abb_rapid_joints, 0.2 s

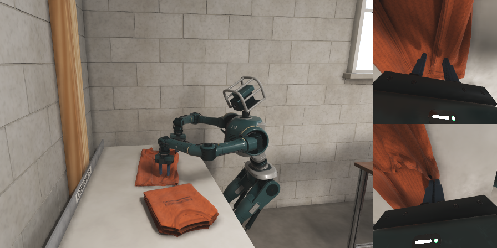R joints 92 40 -85 102 90 -94 155, 470 -158 896, 6 1 -100, -100 5 -6, 2. L joints 85 18 -83 63 83 -92 -74, 580 113 840, 0 0 -100, -89 46 0, 40. Torso joints 287. Base. Camera 670 1663 1527, -14 -96 -23, -99 14 0
T_ROB_R: MoveAbsJ [91.7,40.2,-84.9,102.0,89.7,-93.6,154.6], vmax, fine, tool0;
T_ROB_R: g_MoveTo 2.2;
T_ROB_L: MoveAbsJ [84.7,18.2,-82.8,62.5,83.1,-92.2,-73.6], vmax, fine, tool0;
T_ROB_L: g_MoveTo 40.1;
Set_torso [287.5];
Set_base [0.0,0.0,0.0];

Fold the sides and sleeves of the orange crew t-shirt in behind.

T_ROB_R: g_MoveTo 0.0;
T_ROB_L: MoveAbsJ [83.6,18.2,-83.1,62.3,82.5,-91.2,-73.8], vmax, fine, tool0;
Set_base [0.2,-0.1,0.0];
